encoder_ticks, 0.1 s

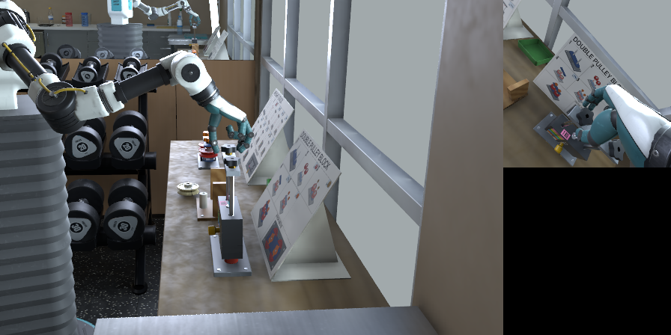R joints 28 57 82 56 -76 -5, 498 -577 272, -1 0 -100, 100 -4 -1, 46, tips 15 16 124, 24 77 126, 6 78 125, -10 41 66, -21 39 59. Torso joints 447. Base. Camera 14 -1905 661, 36 88 -30, 93 -37 2
2362,2694,2977,2690,1180,1989,46,15,16,124,24,77,126,6,78,125,-10,41,66,-21,39,59,447,0,0,2048

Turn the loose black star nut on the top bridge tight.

2493,2665,2817,2801,1085,1643,36,15,24,124,24,68,126,6,70,125,-10,41,65,-21,39,59,447,0,0,2048
